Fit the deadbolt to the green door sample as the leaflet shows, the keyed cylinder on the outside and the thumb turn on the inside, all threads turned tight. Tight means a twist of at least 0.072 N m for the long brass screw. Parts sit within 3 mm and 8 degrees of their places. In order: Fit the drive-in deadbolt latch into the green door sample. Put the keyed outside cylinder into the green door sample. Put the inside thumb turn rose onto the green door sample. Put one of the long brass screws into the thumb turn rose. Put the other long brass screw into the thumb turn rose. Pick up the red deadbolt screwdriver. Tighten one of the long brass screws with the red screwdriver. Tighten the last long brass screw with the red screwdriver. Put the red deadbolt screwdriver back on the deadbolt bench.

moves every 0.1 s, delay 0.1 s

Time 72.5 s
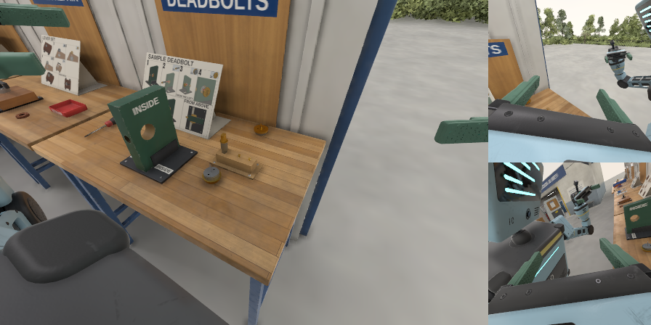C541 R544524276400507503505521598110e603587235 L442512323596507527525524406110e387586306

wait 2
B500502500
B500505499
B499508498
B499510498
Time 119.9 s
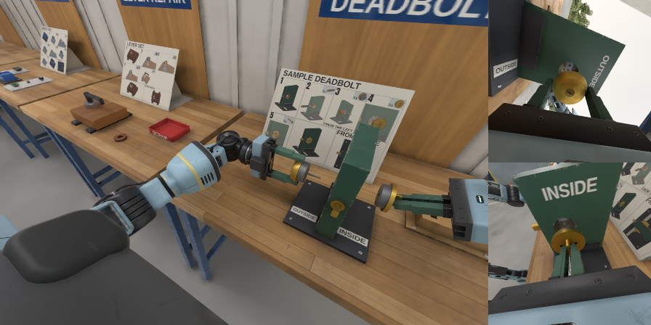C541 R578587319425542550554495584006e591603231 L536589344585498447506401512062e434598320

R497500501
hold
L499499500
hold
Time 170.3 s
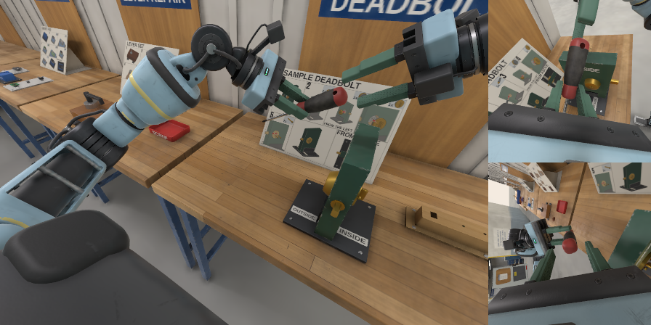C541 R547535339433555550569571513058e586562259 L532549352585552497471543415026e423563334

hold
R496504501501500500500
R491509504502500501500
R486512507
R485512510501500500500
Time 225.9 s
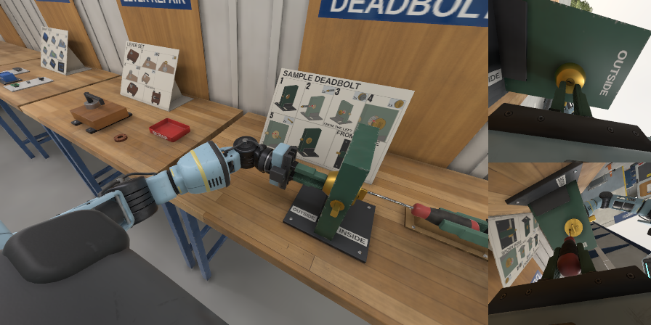C541 R597589310415503552449472419029e611595211 L547588335584501446500400499015e435593324

R497500504470500518500
R497500503488501506500
R497500503497501501500
hold
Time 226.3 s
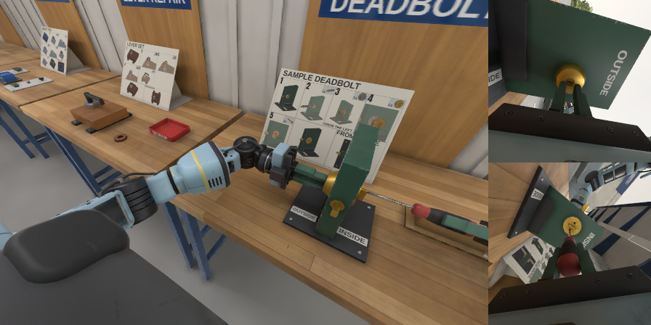C541 R598589310414502551460435436029e613592212 L547588335584501446500400499015e435593324

hold
R501500500501501499500
R505500497503501498500
R506500497503501498500
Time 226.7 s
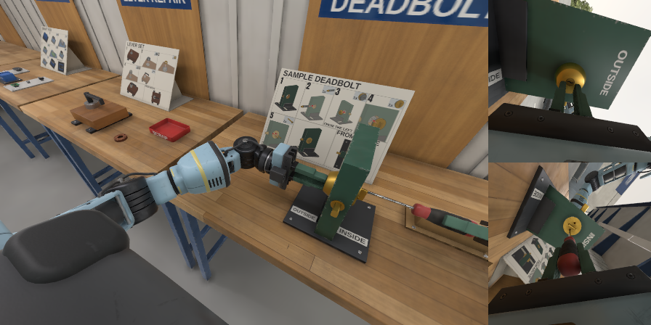C541 R598589309414502551460436435029e613592211 L548589335584501446500400499015e435593324

R504499498505501496500
R501499499520500488500
R499499498536500478500
R498500499545500472500
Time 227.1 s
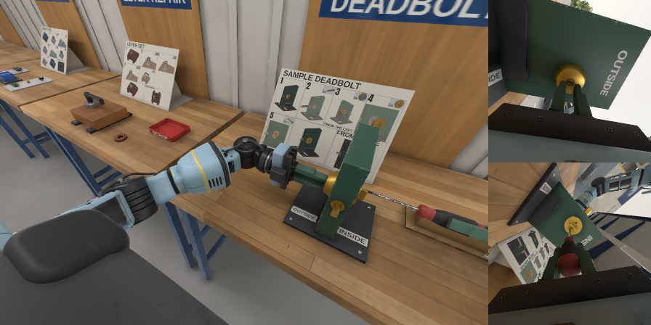C541 R599589308415503553449467420029e613594210 L548588335584501446500400499015e435593324

R499500500548500470500e491512502
R500500500550500469500
R500500500550500469500
R500499500550500469500
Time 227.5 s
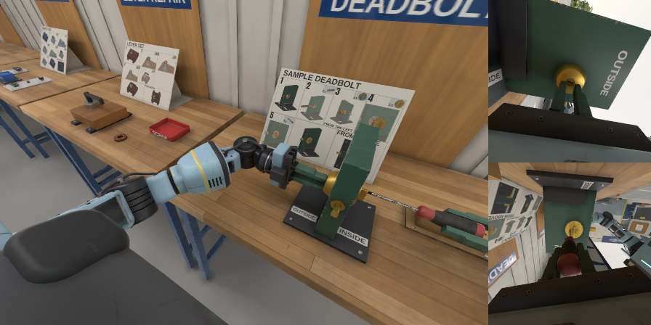C541 R599588308416503555451541423029e610597210 L547588335584501446500400499016e435593324

R500500500551500469500
R499500500551500469500
R499501500550501469500e488511505
R500500500551501468500
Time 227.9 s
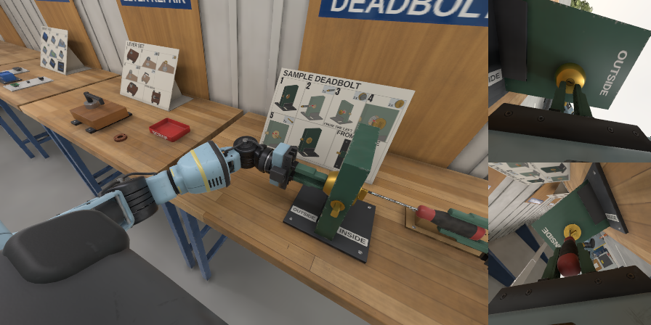C541 R599589308417501556486597478029e606601211 L547588335584501446500400499015e435593324

R500500499551500468500
R500500500550500469500
R499500500550500469500
R499500500551500469500
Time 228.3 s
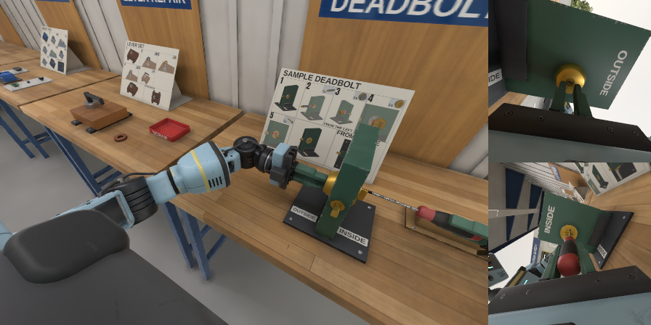C541 R599588308417498556532581550029e602604214 L547588335584501446500400499015e435593324

R500500500551500469500e491503511
R500499500551500469500
R499499500551500468500
R500500500550500468500
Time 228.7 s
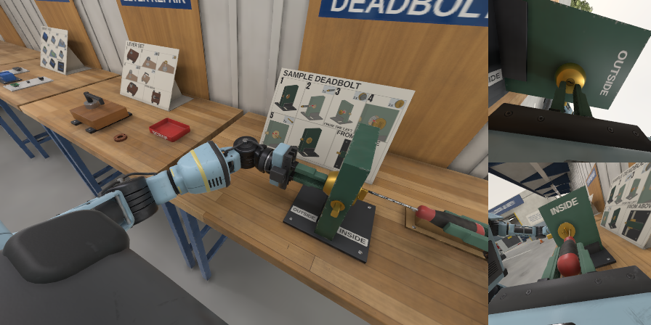C541 R599588308416496554554504584029e599605218 L547588335584501446500400499015e435593324

R500500500550500469500
R500500500551500469500
R500500500547500471500e495500508
R500500500529500483500
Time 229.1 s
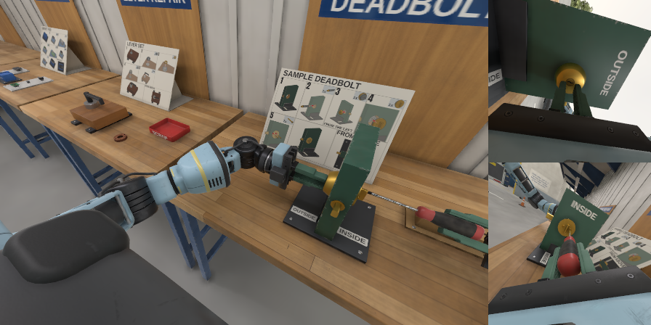C541 R599588308414498551532419550029e597605222 L547588335584501446500400499015e435593324

R499500500510500494500
hold
R500500500
hold
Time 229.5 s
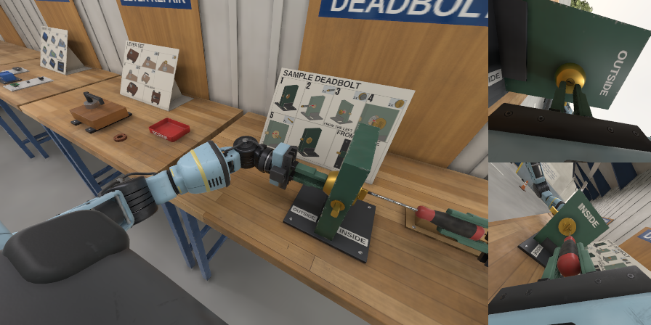C541 R599588308414498551527413542029e596605222 L547588335584501446500400499015e435593324

hold
R500500501
R499501502
R496501503
R495500504497500502500
R495499503479500513500
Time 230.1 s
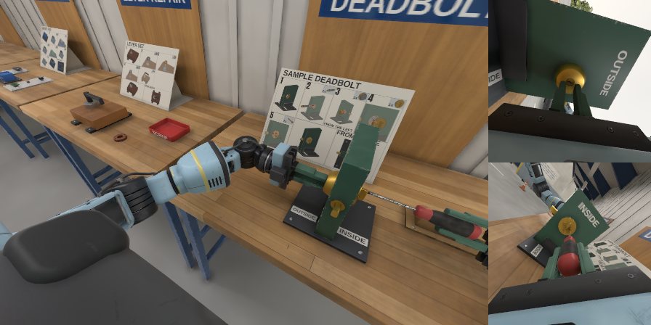C541 R598589309414498551527414542029e596605223 L547588335584501446500400499015e435593324

R497500502460500525500
R497500502451500531500
R497500502450500531500
R497499502449500531500e501502494
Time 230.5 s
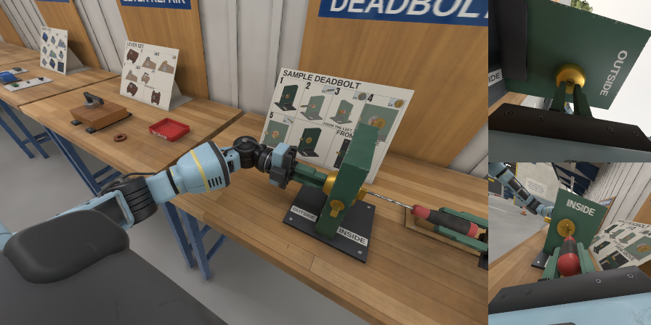C541 R597589309415497553550465579029e597605220 L547588335584501446500400499015e435593324

R497500502449500532500
R497500502450500531500
R497500502450501531500
R497500502450501530500
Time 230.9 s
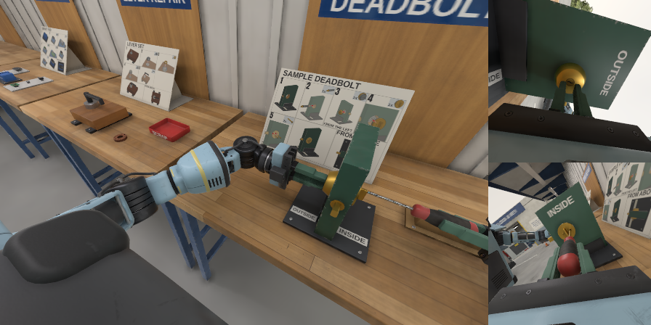C541 R597589309416497555546550573029e599605217 L547588335584501446500400499015e435593324

R498500503450501531500e505499494
R498499503449500531500
R498499503449500531500
R498499503449501530500
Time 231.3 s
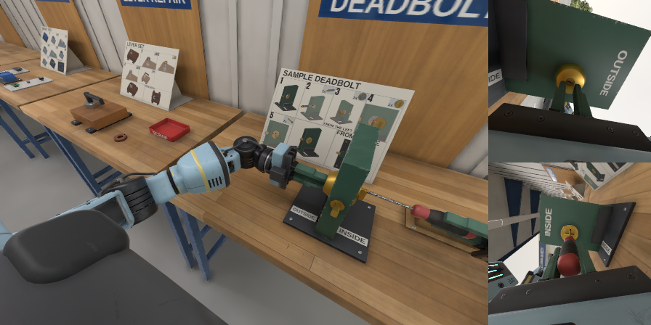C541 R597589309417499556509599515029e603603214 L547588335584501446500400499015e435593324

R498499503449501531500
R498500503449501531500
R498500503449501531500e507493497
R498500503449501531500
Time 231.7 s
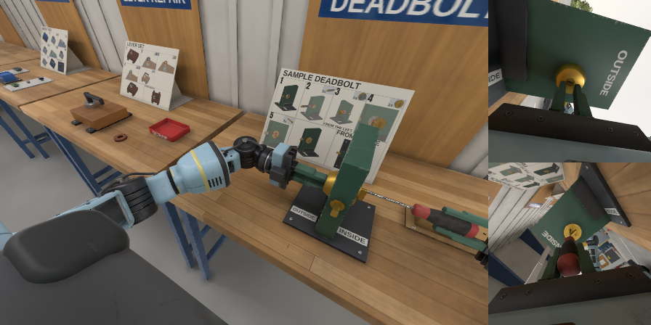C541 R597588309417501555469582451029e606601212 L547588335584501446500400499015e435593324

R498500503448501531500
R498500503448501531500
R498500503449500531500
R498500503449500531500e506493501
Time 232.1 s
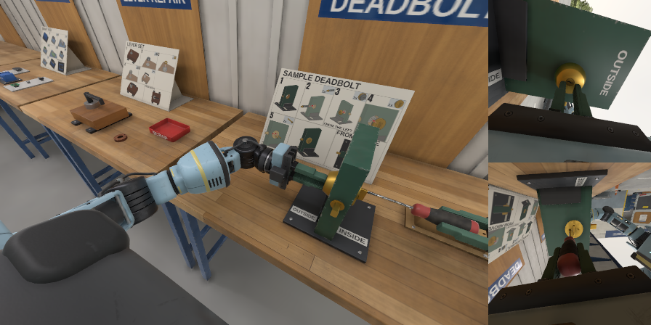C541 R597589310415503553447495415029e611595212 L547588335584501446500400499015e435593324

R499500502452501529500
R502500500468501519500
R506500497487501507500
R507500497
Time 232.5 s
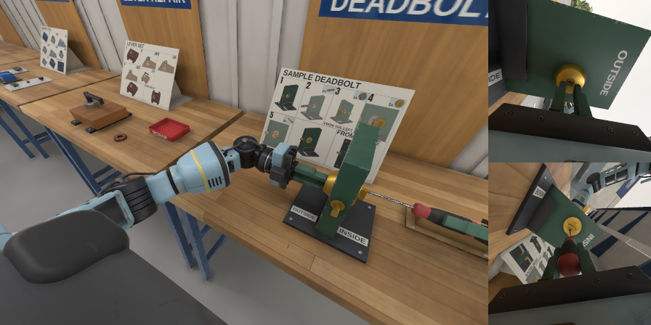C541 R598588310414502551459437434029e612593211 L547588335584501446500400499015e435593324

R504500498502500499500
R501500498519500489500
R500501499539501477500
R500501499549501470500
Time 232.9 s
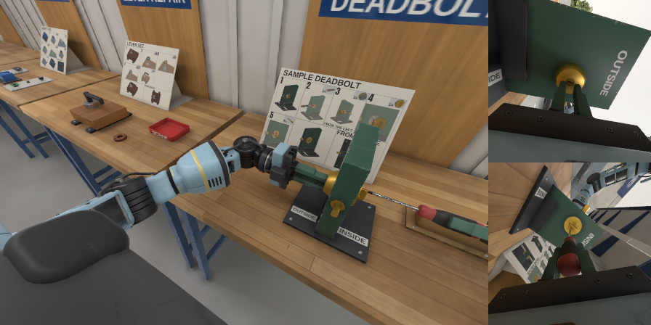C541 R599588308415503552455445429029e613593210 L547588335584501446500400499015e435593324

R499500500550500468500
R499500500549500469500e490510502
R500500500550500469500
R500500500550501469500
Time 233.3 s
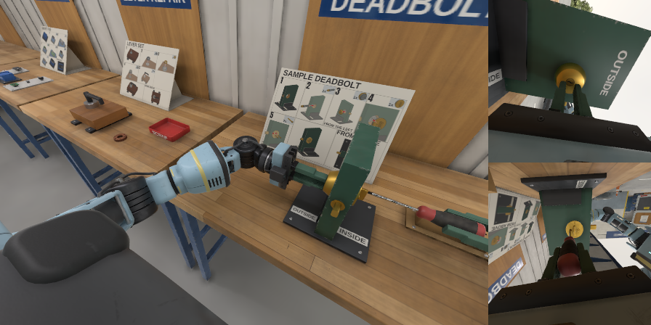C541 R599589308416503555449529419029e609598210 L547588335584501446500400499015e435593324

R500500500550501469500
R500500500550500468500
R500499500551500468500e489509507
R499499500551500469500
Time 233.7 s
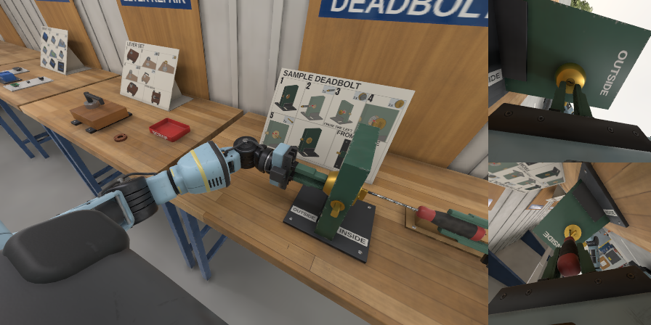C541 R600589308418501557486596477029e604602212 L547588335584501446500400499016e435593324

R499500500550500469500
R500500500550501469500
R500500500551501469500
R500500499550500469500
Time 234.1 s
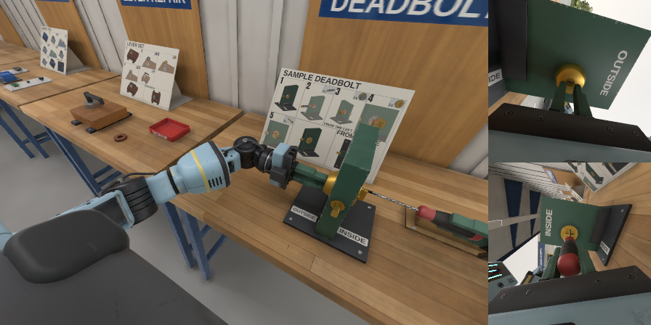C541 R599589308418498557531581549029e601605215 L547588335584501446500400499015e435593324

R499500500550500468500e492502510
R500500500550501468500
R499500500550500469500
R500499500550500469500
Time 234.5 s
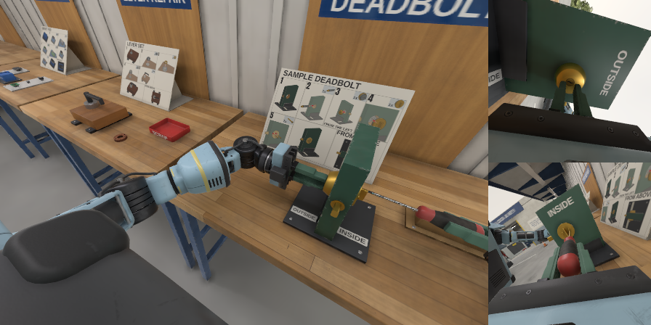C541 R599589308417496555554517583029e598606218 L547588335584501446500400499015e435593324

R500500500550500469500
R500500500550500469500e495500509
R500500500548500470500
R499500500531500480500
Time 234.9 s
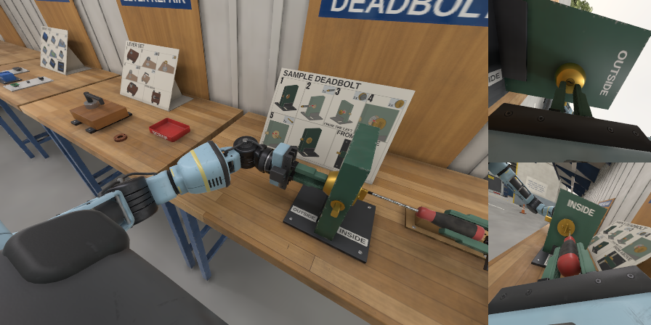C541 R599589308414497552537427557029e596605222 L547588335584501446500400499015e435593324

hold
R500500500502500499500
hold
hold
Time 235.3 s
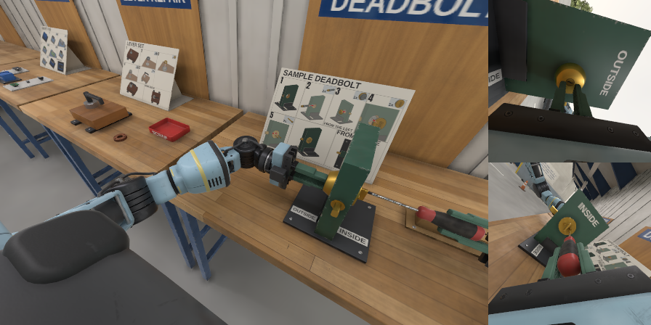C541 R599589308414498551527413542029e597605222 L547588335584501446500400499015e435593324

R498499501
R496499502
R494500503
R494500504497500503500
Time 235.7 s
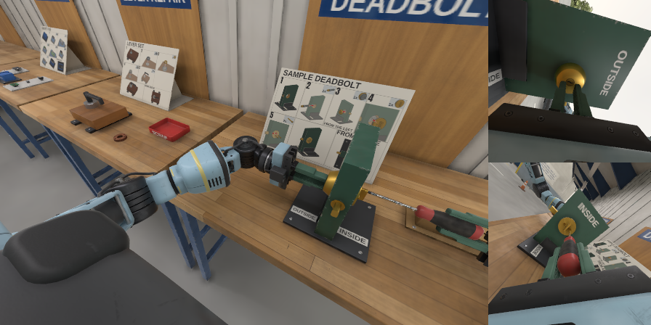C541 R598588308414498551527413542029e596605223 L547588335584501446500400499015e435593324

R496500503479500514500
R496499502460500525500
R496499502452500530500e499502495
R497500502450500532500e499502496
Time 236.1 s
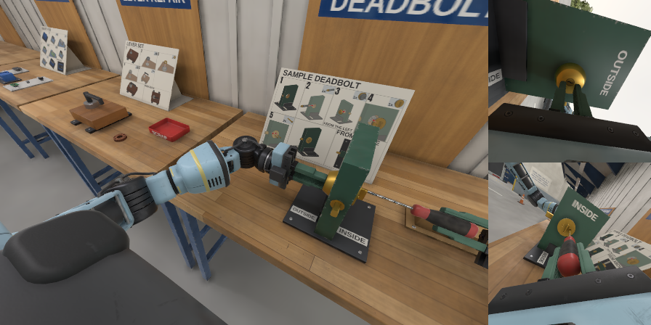C541 R597589309415497552542436565029e596606222 L547588335584501446500400499015e435593324

R497500503450500532500
R497500503450500532500
R497499503450500531500
R497500502450501531500
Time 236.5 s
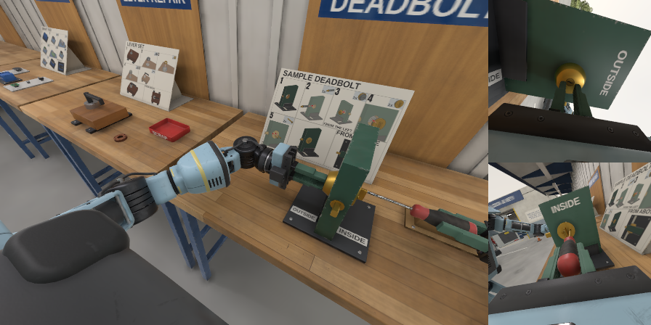C541 R597589309416496554553519583029e597606219 L547588335584501446500400499015e435593324

R497500502451501530500e503502492
R497500503451501530500
R498499503451500530500
R498499503450500531500
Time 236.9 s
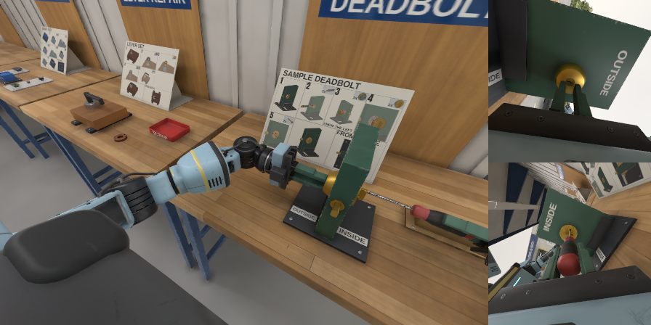C541 R597589309417498556526587542029e600606216 L547588335584501446500400499015e435593324

R498499503449501531500
R498499503449501531500
R498500503449501531500e508493497
R498500503449501532500
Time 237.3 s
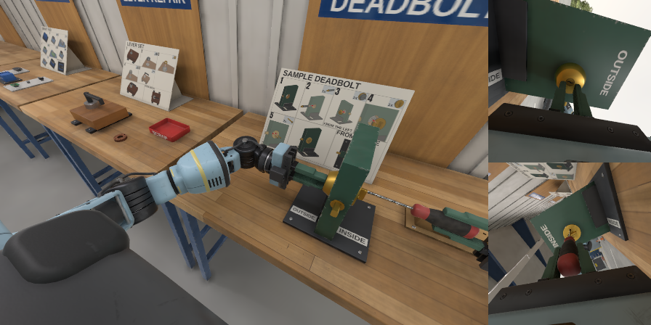C541 R597588309417501556481594470029e604602213 L547588335584501446500400499015e435593324

R498500503449501532500
R498500504449500531500
R498500504449500531500
R498500503449501532500
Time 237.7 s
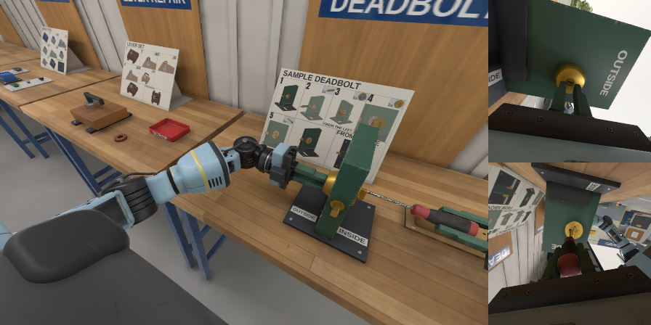C541 R597589310416503554449531420029e608599212 L547588335584501446500400499015e435593324

R498500503450501531500e506494499
R499500503451500530500
R502500501466501521500
R506500497486501508500
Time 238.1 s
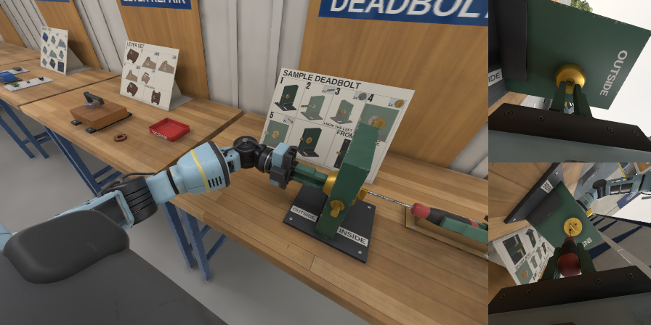C541 R597589310414502551458440432029e612594212 L547588335584501446500400499015e435593324

R507499496
R504500498501501500500
R501500499517500490500
R500501499536500477500
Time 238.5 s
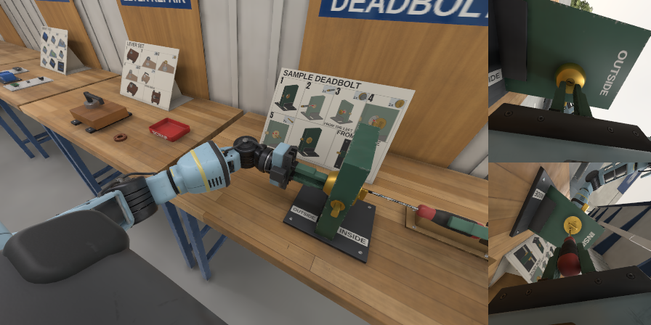C541 R599588309415502552459435436029e612593210 L547588335584501446500400499015e435593324

R499500500547501470500
R499500500550501469500e490511501
R500500500549500469500
R500499500550500468500
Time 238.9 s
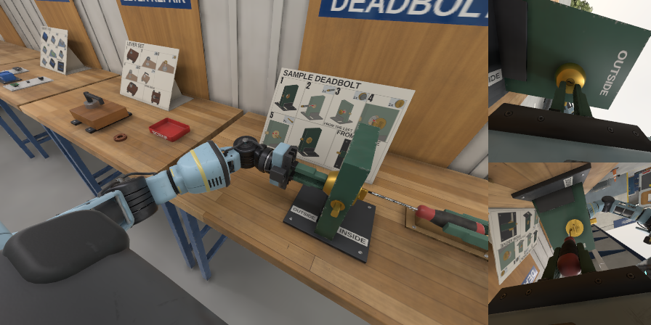C541 R599589308416503555446505416029e610597210 L547588335584501446500400499015e435593324

R500500500550500468500
R500500500550500469500
R500500500551501468500e489512504
R500499500550501468500
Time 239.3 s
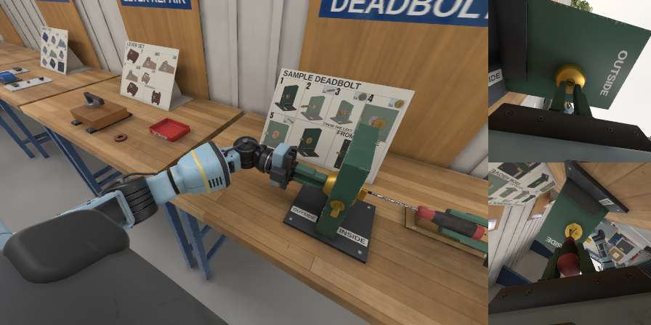C541 R599589308417502556468581450029e606601211 L548589335584501446500400499015e436593324

R499500500550500468500
R500500500551500469500
R500500500550500469500
R499499500550500468500e490505509
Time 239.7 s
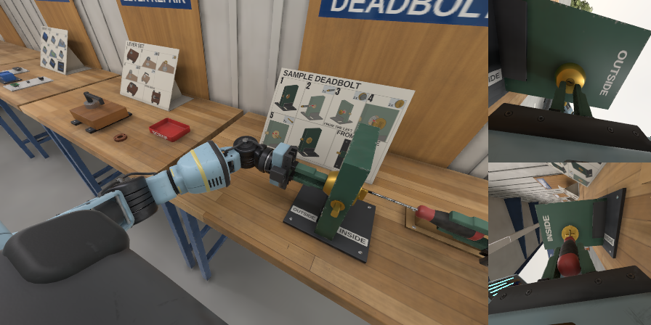C541 R599589308418498557519593531029e601605214 L547588335584501446500400499015e435593324

R500499500550500469500
R499500500551500469500
R500500500550501468500
R500500499550501468500
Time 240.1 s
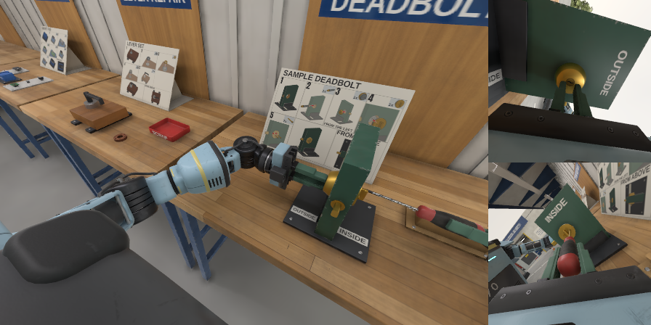C541 R599588308417496555549541577029e599606217 L547588335584501446500400499015e435593324

R500500499551500468500
R499500500550500469500e494499510
R499500501550500469500
R499500500548500469500
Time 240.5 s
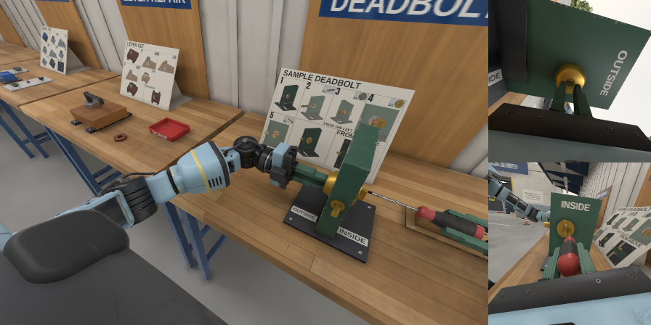C541 R599589308415496553546445570029e596605222 L547588335584501446500400499015e435593324

R500500500534500478500
R501500500
hold
R500500500
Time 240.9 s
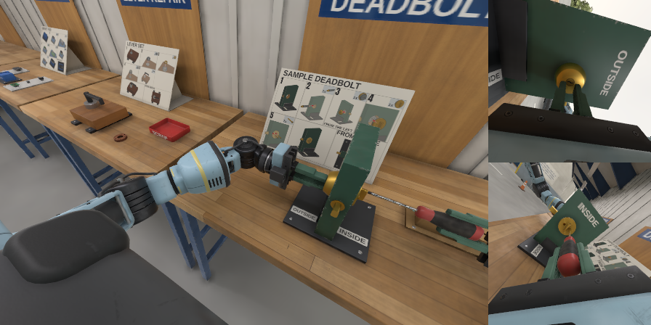C541 R599589308414498552527413542029e596605222 L547588335584501446500400499015e435593324

hold
hold
R498500501
R496499502
R494499503
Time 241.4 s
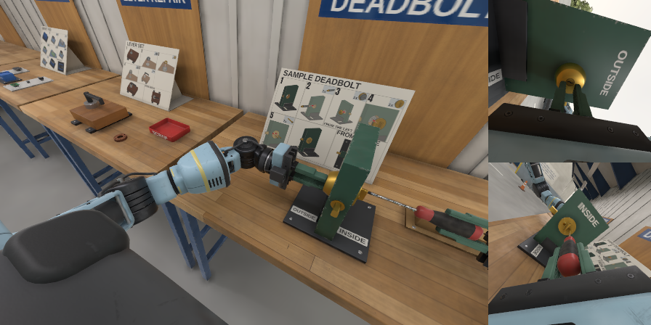C541 R599589309414498552527414542029e596605222 L547588335584501446500400499015e435593324

R494500503497500502500
R496500502480500513500
R496500502461500525500e498503498
R496499502452500531500e498504497
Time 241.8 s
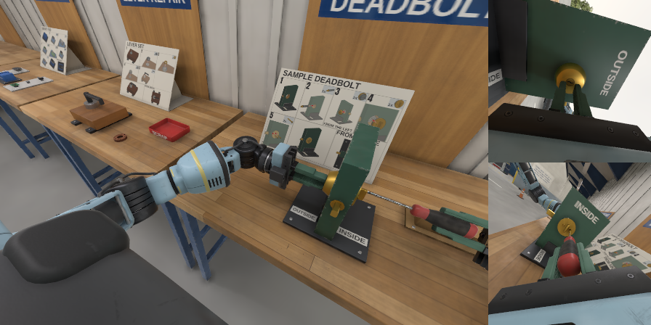C541 R597589309415497552538428558029e595606222 L547588335584501446500400499015e435593324

R497499503449500533500e500503495
R497500503449500533500
R497500503450500532500
R497500502451501531500
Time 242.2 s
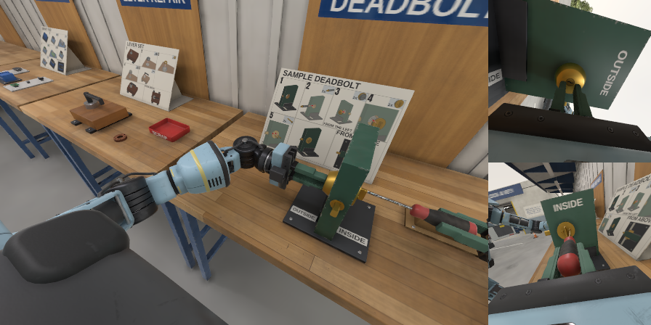C541 R597589309416496554553520583029e597606219 L547588335584501446500400499015e435593324

R497499502452501530500
R497500503452501531500e503501493
R497499503451501531500
R497499503450501531500
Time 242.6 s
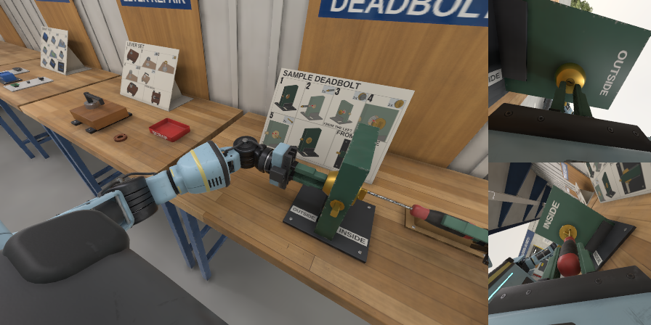C541 R597589309418498557527587542029e599606215 L547588335584501446500400499015e435593324

R497499503450501531500
R498500503450501532500e507496495
R498500503450501532500
R498499503450500531500
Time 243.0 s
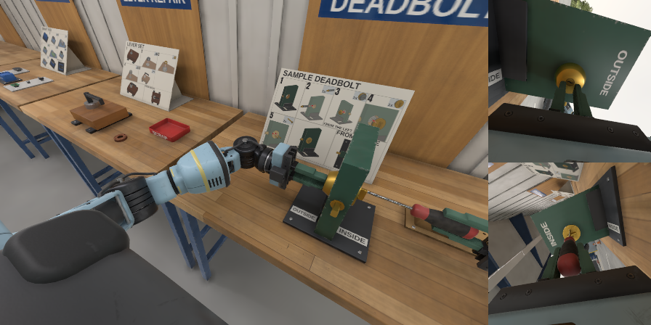C541 R597589309418500557486597479029e602604213 L547588335584501446500400499015e435593324

R498499504449500531500
R498500503448501532500
R498500503449501532500e507493499
R498500503449501532500
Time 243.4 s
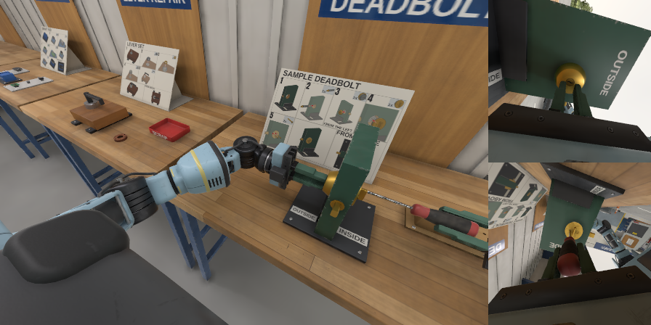C541 R597588309417503555451541423029e607600212 L547588335584501446500400499015e435593324

R498500503450501531500
R498500503449501532500
R498500503451501531500
R502500501466501521500
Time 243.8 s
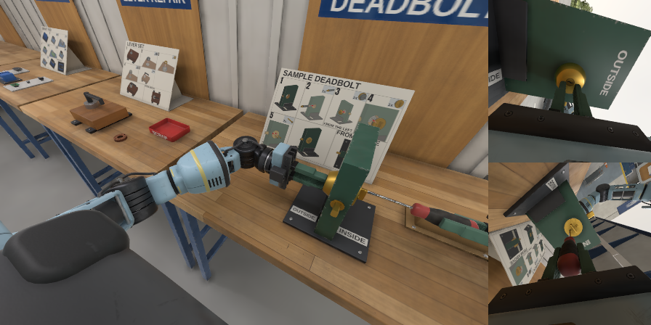C541 R597588309415503552452456424029e610596211 L547588335584501446500400499015e435593324

R506500498486501509500
R507500497497501502500
R504500497501500499500
R501500499517500489500e496505501
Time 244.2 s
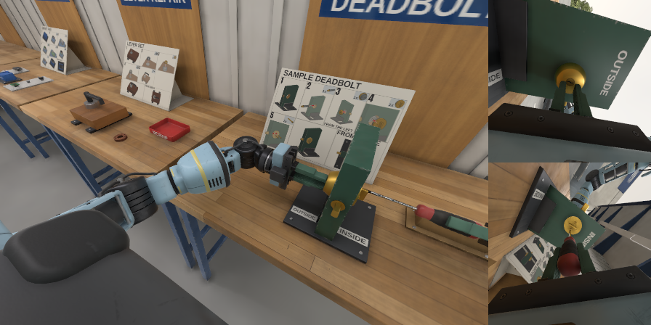C541 R599589309415503552459435436029e612594210 L547588335584501446500400499015e435593324

R500500500537500477500
R500501500548500470500
R500500500549500469500
R500500500549500469500
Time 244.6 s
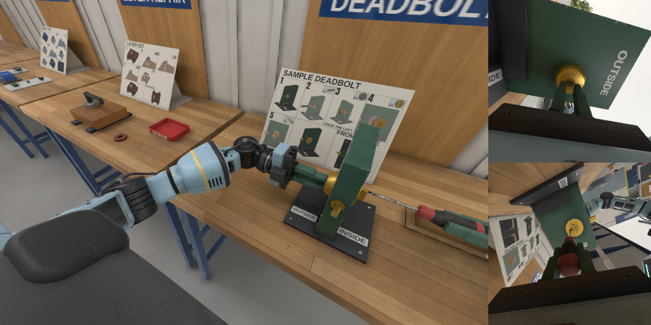C541 R599589308416504554446494416029e610596211 L547588335584501446500400499015e435593324

R500500500550500469500e490511502
R500500500550500468500
R499499500550500468500
R500499500550501469500
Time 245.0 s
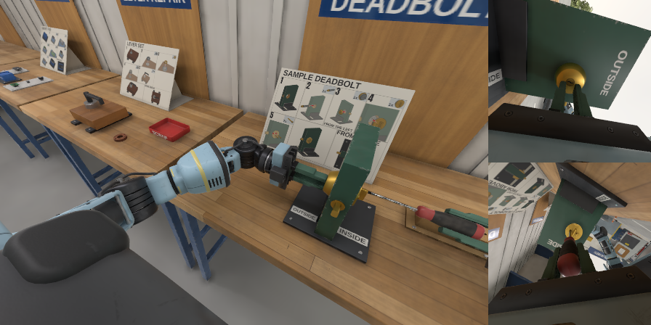C541 R599589308417503556464574443029e607600211 L547588335584501446500400499015e435593324

R500500500550500469500e488510505
R500500500551500468500
R499500500551500468500
R499500500550500469500
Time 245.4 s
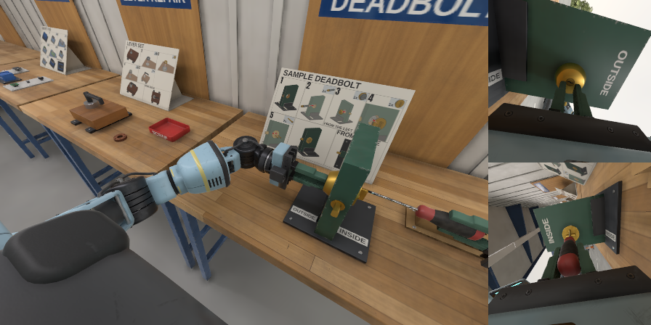C541 R599588308418499557515596522029e601605214 L547588335584501446500400499015e435593324

R500500500549500469500
R500500500549500469500e491503509
R500499500549500470500
R499500500548500470500
